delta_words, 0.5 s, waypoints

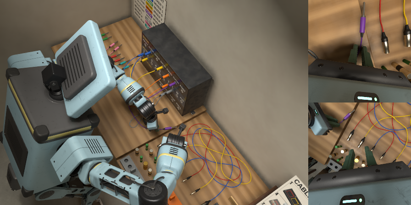R 158 1343 617, 7 93 37, 97 1 -23, 30. L 89 1495 792, 30 95 1, 4 0 -100, 13. Base. Camera 1519, 4 84 54, 100 -5 0

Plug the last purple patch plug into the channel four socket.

L left 1 down 16 tipaway 0 B500500500
